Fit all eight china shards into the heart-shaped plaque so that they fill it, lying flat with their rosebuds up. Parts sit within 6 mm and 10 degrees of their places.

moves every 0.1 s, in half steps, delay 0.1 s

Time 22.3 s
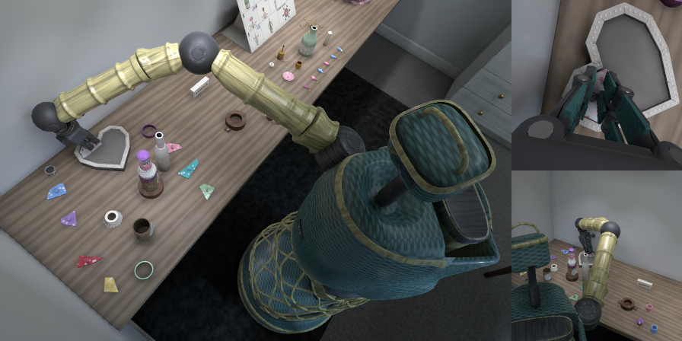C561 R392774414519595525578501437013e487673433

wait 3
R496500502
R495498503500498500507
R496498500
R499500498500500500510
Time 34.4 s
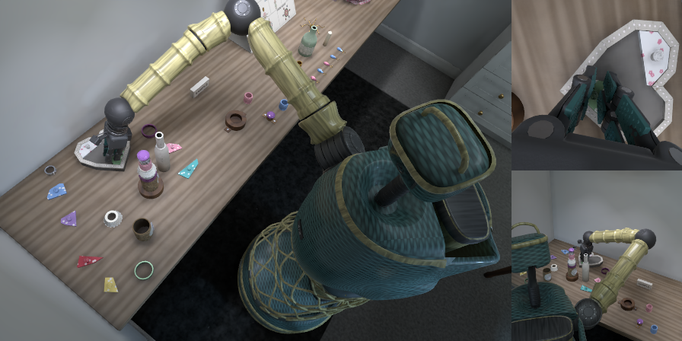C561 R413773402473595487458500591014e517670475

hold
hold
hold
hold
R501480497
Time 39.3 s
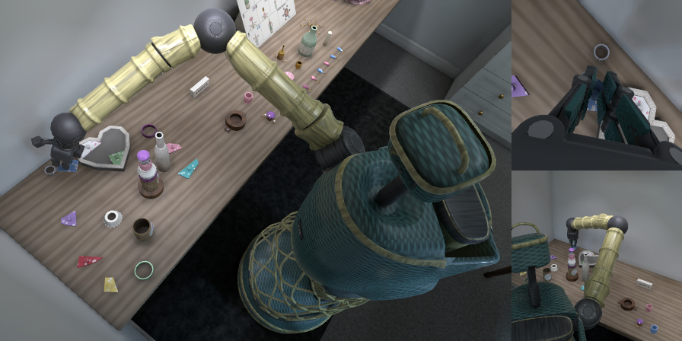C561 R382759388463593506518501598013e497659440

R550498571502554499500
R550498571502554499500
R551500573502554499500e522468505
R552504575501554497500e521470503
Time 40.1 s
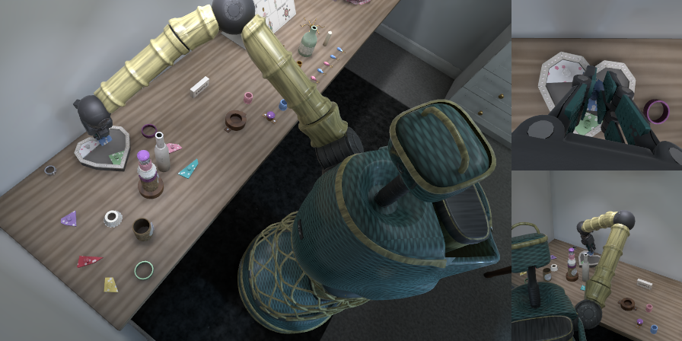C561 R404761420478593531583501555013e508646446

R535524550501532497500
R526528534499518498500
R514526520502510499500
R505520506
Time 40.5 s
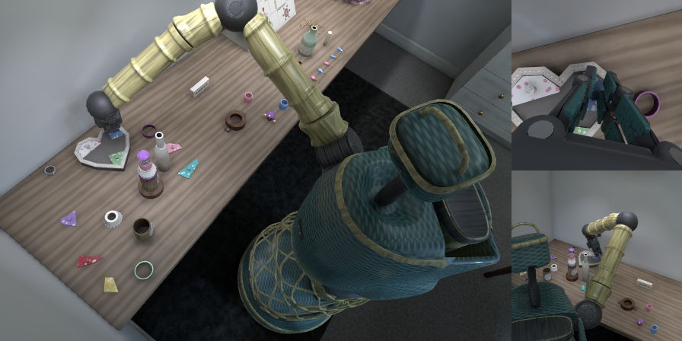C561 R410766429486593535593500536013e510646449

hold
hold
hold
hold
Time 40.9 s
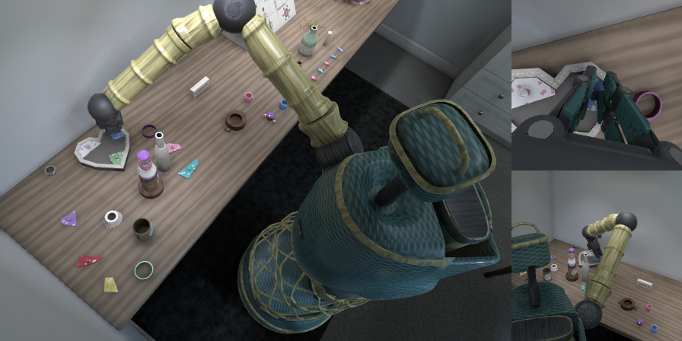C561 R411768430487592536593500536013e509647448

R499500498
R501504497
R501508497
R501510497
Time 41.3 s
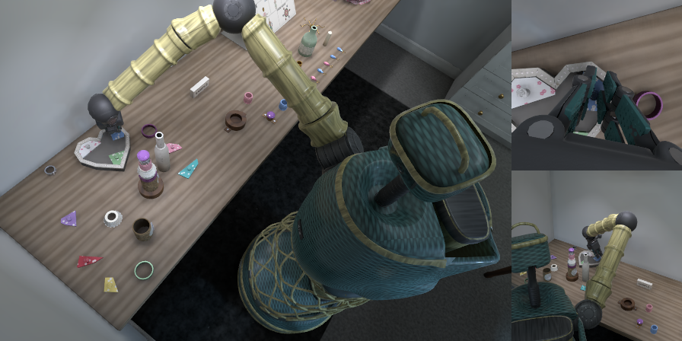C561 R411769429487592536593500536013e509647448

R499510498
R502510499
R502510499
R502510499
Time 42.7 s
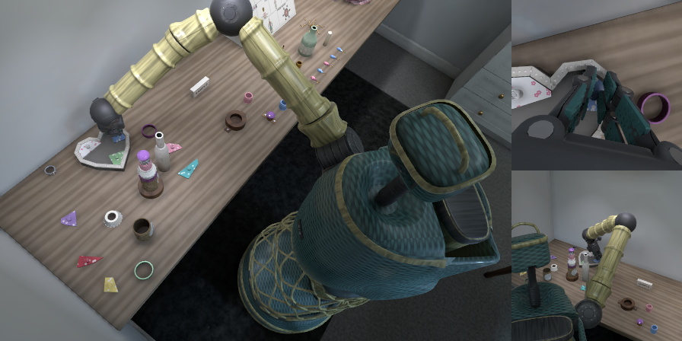C561 R411773429487592536593500536013e507649448

R500500504500496500507
R500498504500496500500
R501500502500498500510
R502500499500500500509
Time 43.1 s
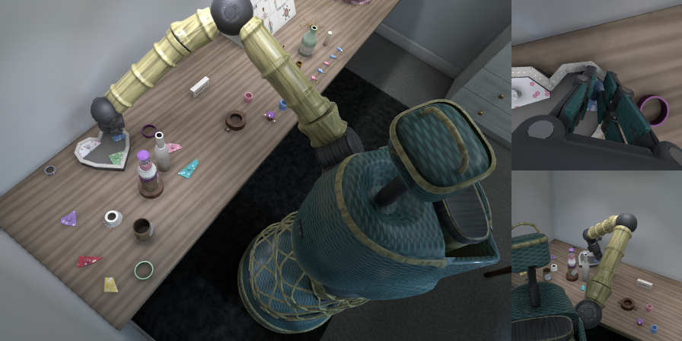C561 R411773430486593535593500538017e508649449

hold
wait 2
R499498498
hold
hold
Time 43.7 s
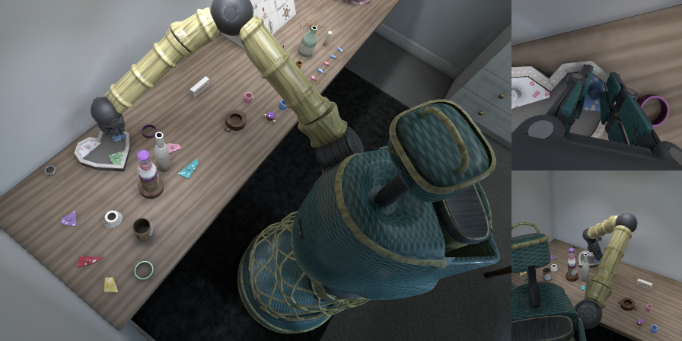C561 R411773430486593535593500538023e508649449

hold
R502480499
R504460500500504500500
R515448504500520500500
R527450509500538500504
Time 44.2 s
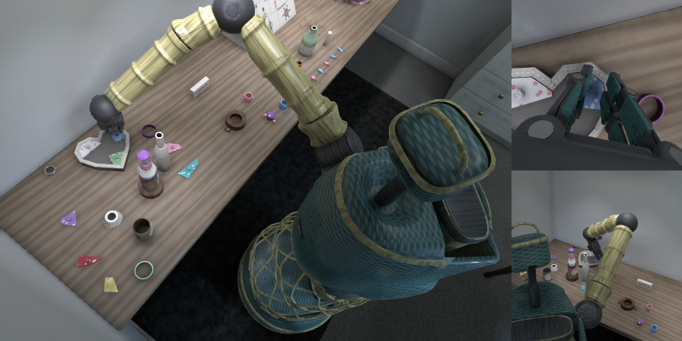C561 R411769430486593535593500537023e509648450

R535462512499550498500
R538474515497558499507
R541484516500562500500
R541488516500562500503e505486493
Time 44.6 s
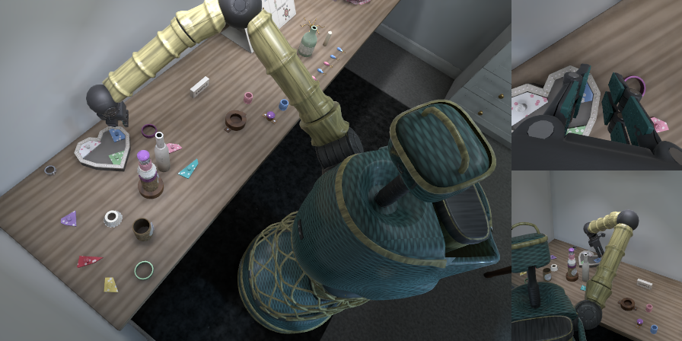C561 R418761433499593536600500502031e513643449

R542490513500562500500e507488496
R545492514500560500500e510490502
R546496511497560499500e512492507
R546496508497560499500
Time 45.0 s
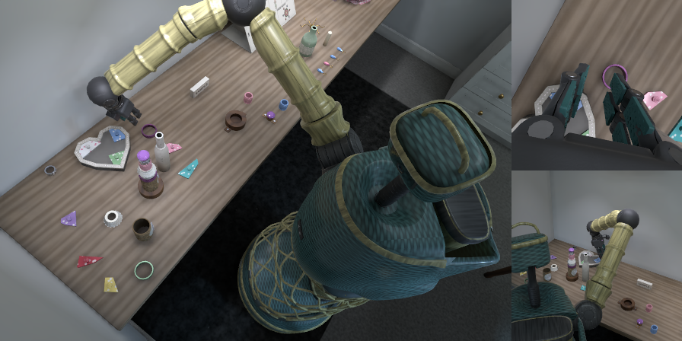C561 R427759436515593533590500457034e515640449

R544496503500560500500
R546496498500560500500
R545498491500560500500
R544498490500562500500
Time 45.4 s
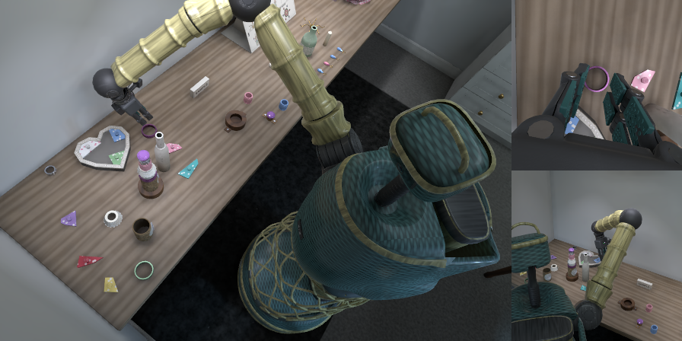C561 R437758437527594521562500422034e518638452

R543500483500560500500e521484506
R541502480501560502500e521482503
R539502474501560502500e522482505
R538504473501560502500e524486513
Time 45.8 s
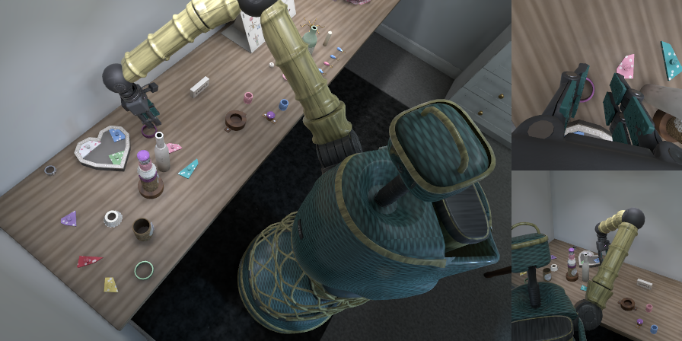C561 R447759434533594507520500402034e523635453

R537504471500560500500e531500536
R535506472498560501500e538514555
R533506473501558502500e540514554
R533506473501554502500e539512548
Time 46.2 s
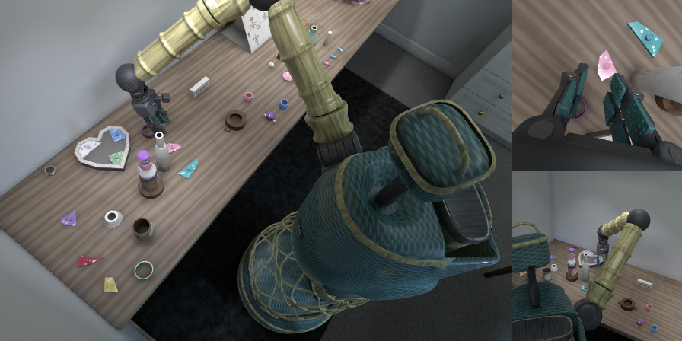C561 R455760428531595492475500403034e530634460

R532506471500542500500e534512541
R532510473500530500500e524506526
R519514484500518500500
R509514491
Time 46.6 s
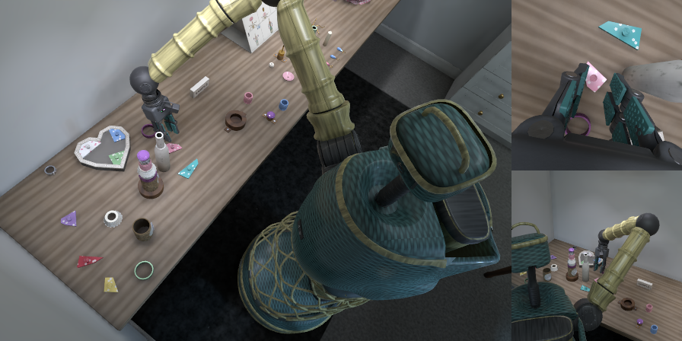C561 R462762423526595483445500417034e536636468

R503510496
hold
hold
hold
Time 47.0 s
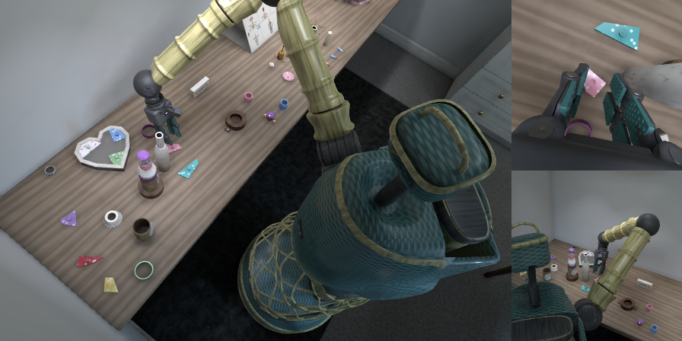C561 R463764422526595482442500418034e536637468

R505524497
R511548495
R511556495
R508550494
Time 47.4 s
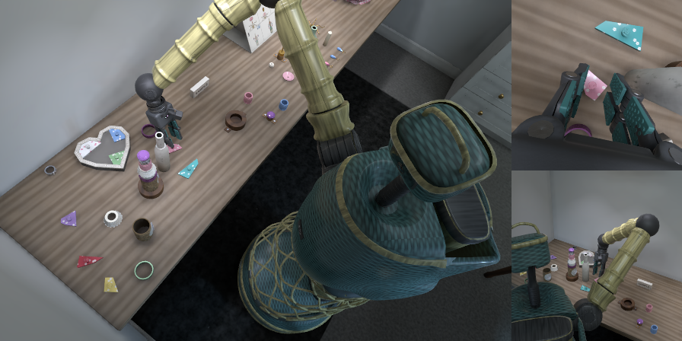C561 R464769421526595482443500418034e534639469

R508538494
R506526495500500500493
R505514497
R504506498
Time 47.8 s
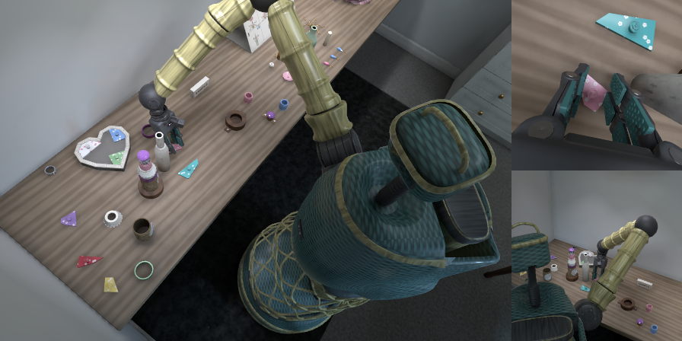C561 R465778420526595482443500418030e530642469

hold
R499500498
R499500498501500502482
hold
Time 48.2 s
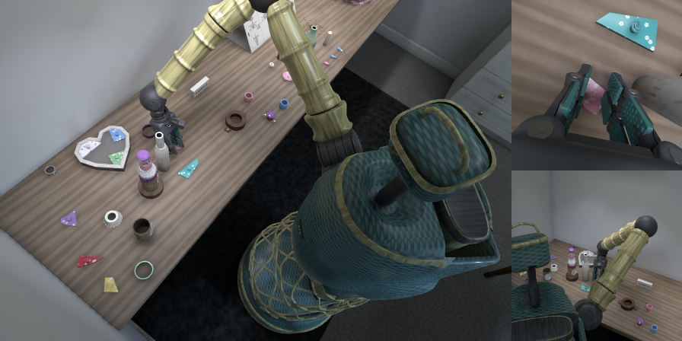C561 R466779420526595482443500418027e530643469

R502498499500500500500
hold
hold
R500500500500500500494
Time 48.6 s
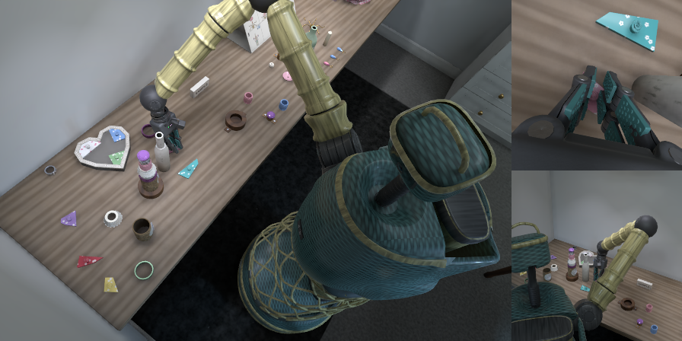C561 R466779420526595482442500418014e530643469

hold
hold
R499478503
R497458508500498500500
R486442518500484500500e521482501
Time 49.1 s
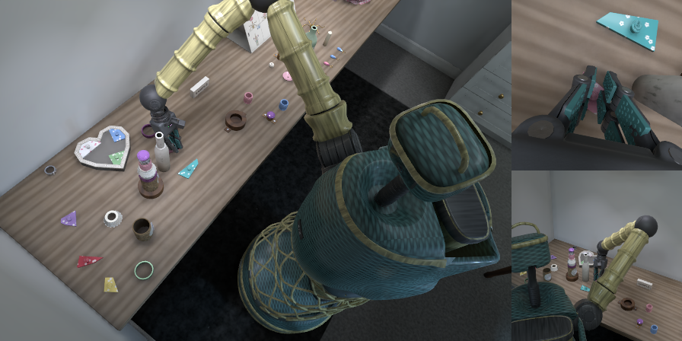C561 R466778421526595482442500418014e531642469

R473436527500468500500e510488497
R452444526499454498500e488500490
R438456519499444498500
R425472510502440499500
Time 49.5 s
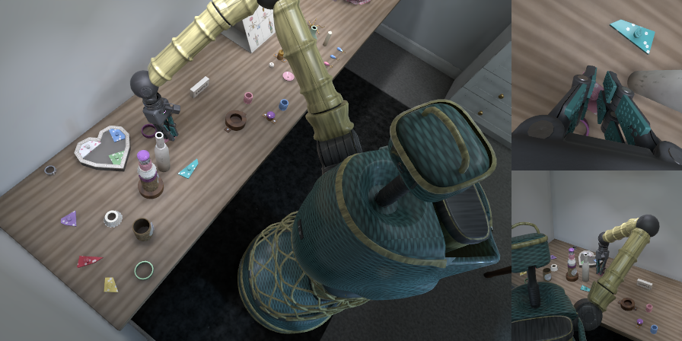C561 R460765425529595487461499408014e533640469

R418482500501440502500
R418490496501440502500
R418496496501440502500
R418500496500440500500
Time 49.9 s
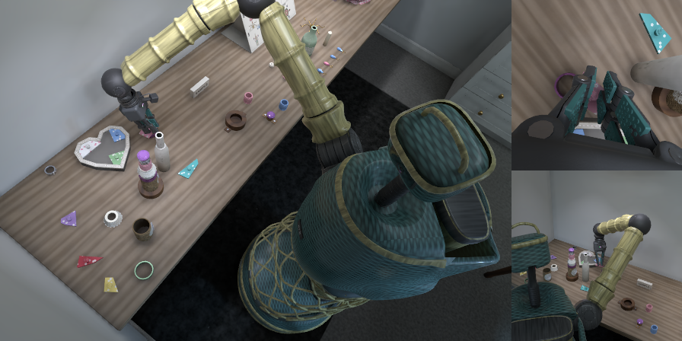C561 R443760427532595502506500400014e521644461

R415502495500440500500
R415506495499440503500e449526454
R417510494499440503500
R422512496501444502500
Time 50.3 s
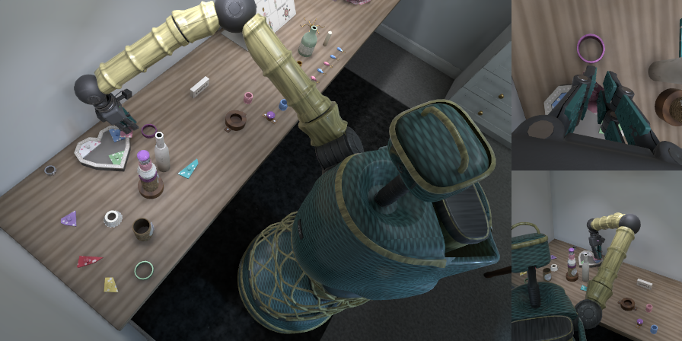C561 R424761426528595515549499413014e509651452

R427514496501448502500
R438522497499460503500
R454528498499474503500
R475528499501488502500
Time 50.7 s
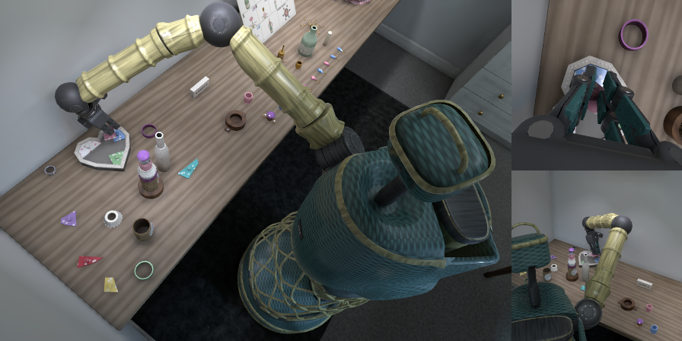C561 R408764425521595524578499437014e500658444

R493522499501496502500
R499510498
R502502499
hold
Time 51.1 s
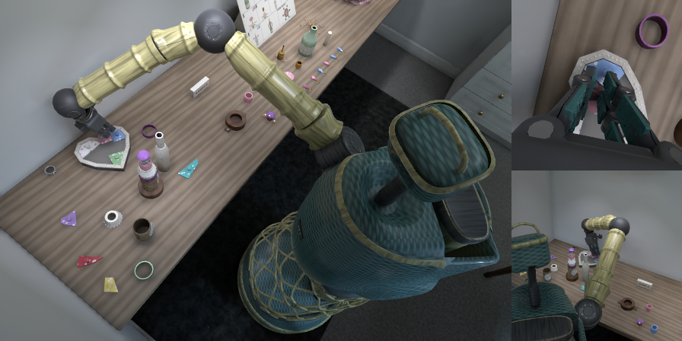C561 R405769425519595526581500442014e497661443

hold
hold
R502502499
R502508499
R500512500
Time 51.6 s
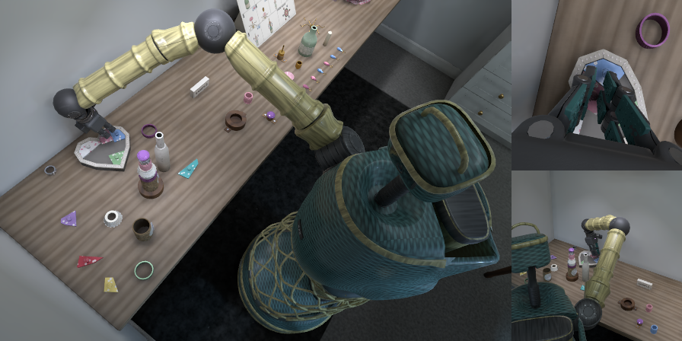C561 R405769425519595526581500441014e497662443

R500510500
R502510499
R502510499
R500510500
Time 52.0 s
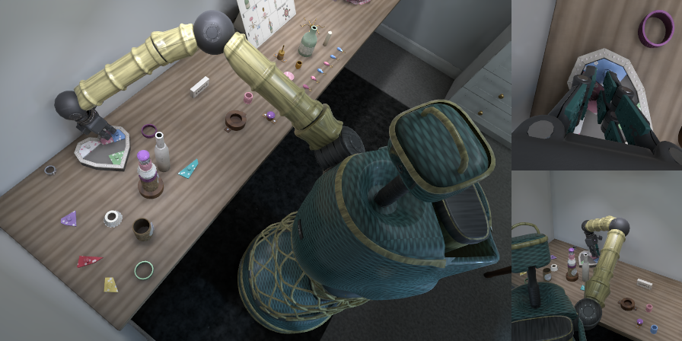C561 R405772425519595526581500441014e497663443

R500510500
R501510497
R501508497
R500498500
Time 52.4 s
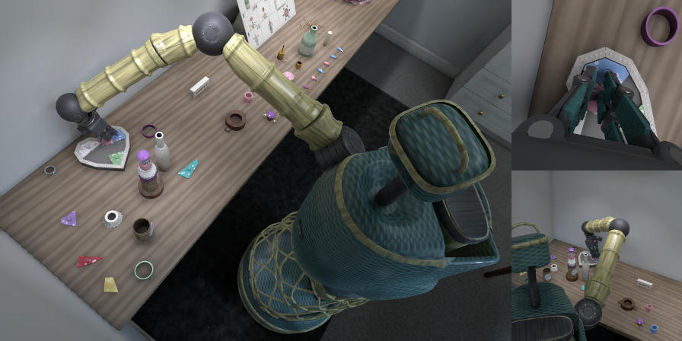C561 R405774425518595526581500441014e496664443

R500498500
hold
hold
hold
hold
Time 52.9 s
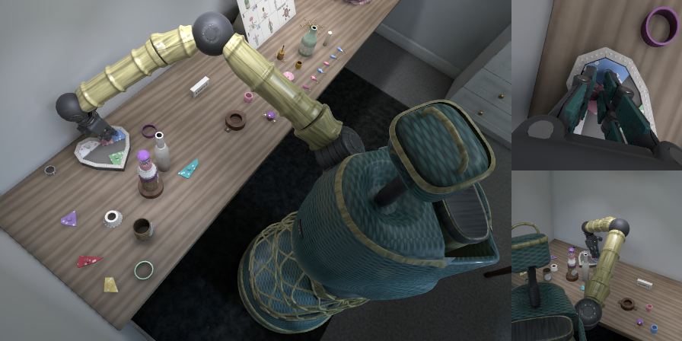C561 R405774425519595526581500441014e496664443

R500498500
R499498503500498500507
hold
R500500500500500500510
R502498499500500500509
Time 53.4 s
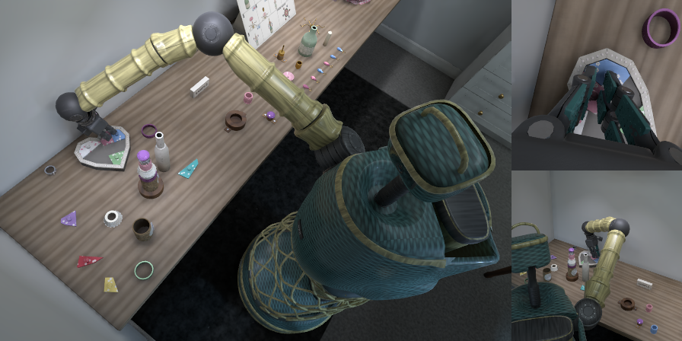C561 R405774426518595526582500442017e496664443

hold
R500498500
hold
hold
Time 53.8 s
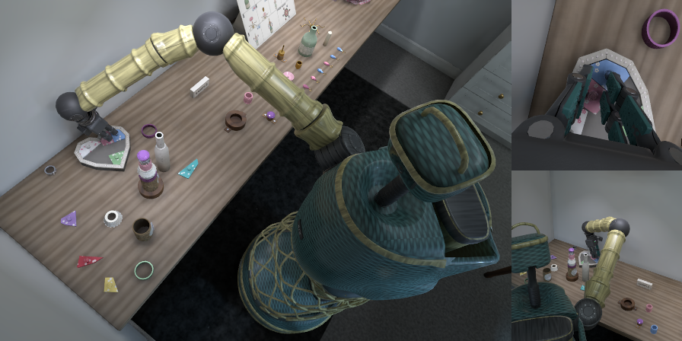C561 R405774426519595526582500442023e496664443

hold
R501478497
R500456491500498500500
R500442469500488500500
R503444443500476500504
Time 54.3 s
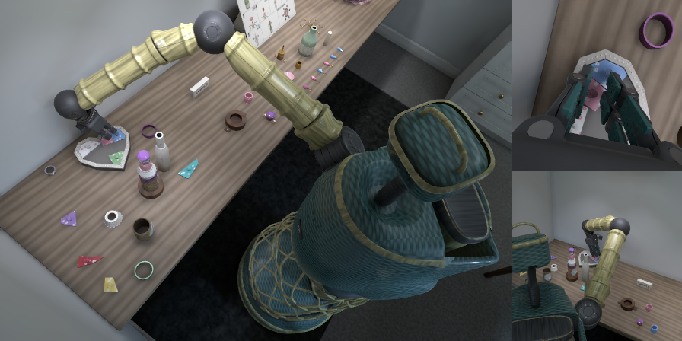C561 R405769425518595526582500443023e497662443

R503456420502460499500
R503472411502448499508
R503482410502442499500
R503488410500440500500
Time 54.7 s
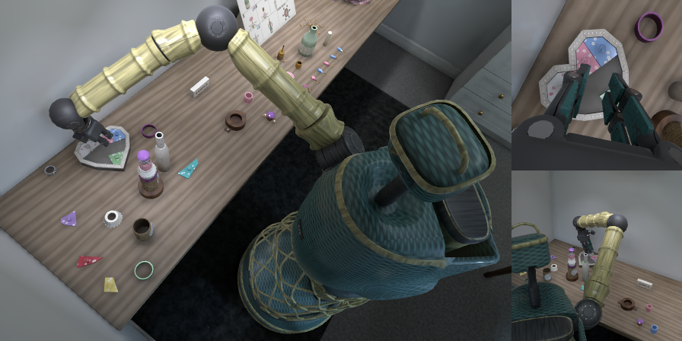C561 R406760410510595531595500468031e498655438

R503492410500440500500e498480468
R504494407500440500500e495482467
R504494407500440500500
R502496408500440500503
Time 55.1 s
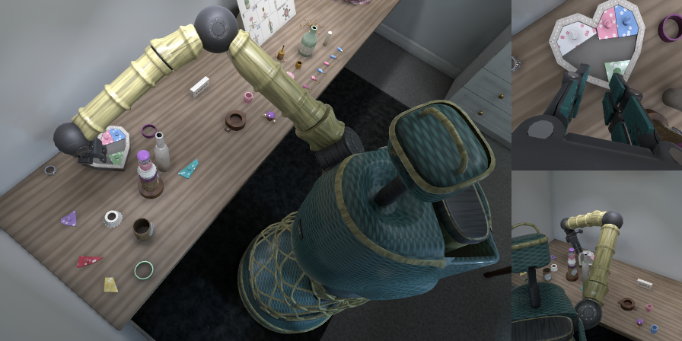C561 R406758390496594533599500513031e498651431

R503498410500442500500
R504498407500442500500
R502498408500440500500
R502500408500440500500
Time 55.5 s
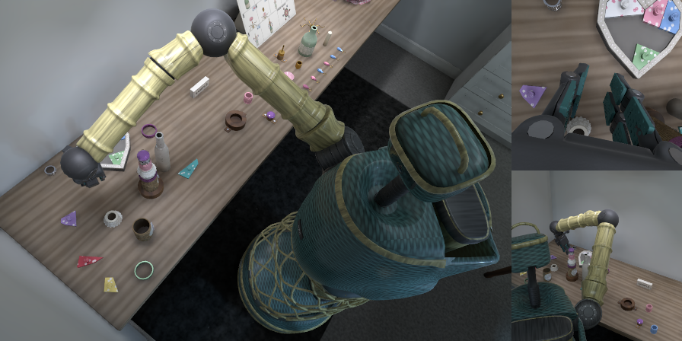C561 R407757370481594529583500555034e496649426

R504504407498440501500
R504506409498440501500
R503504410498442501500e489508478
R504504407498442501500
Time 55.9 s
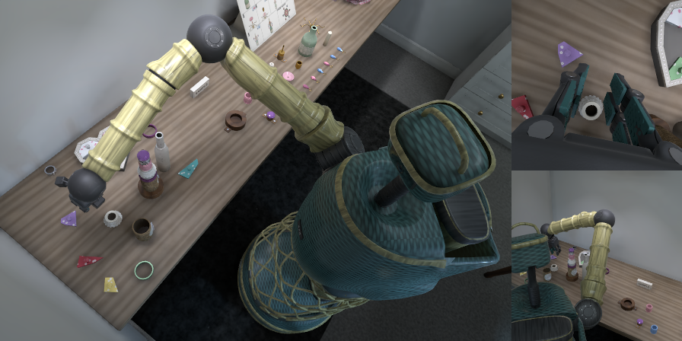C561 R408758349470594518550499587034e494651422

R503506405499440503500
R504506407499440503500
R503508411498446501500
R503508414498452501500
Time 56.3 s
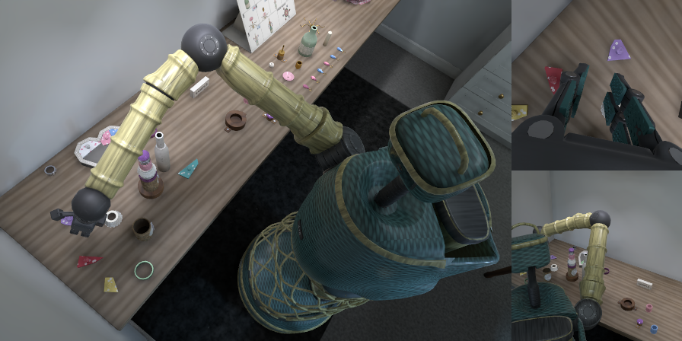C561 R408759329464593503507499600034e490654416

R502510423498466501500
R501508439498482501500
R500512464
R498516487
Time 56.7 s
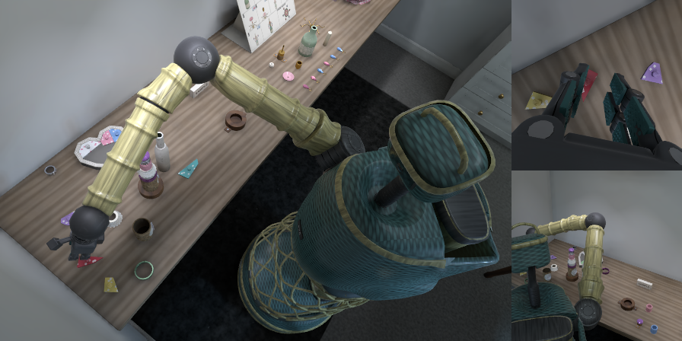C561 R409761312464593494481500598034e487659410

hold
hold
hold
hold
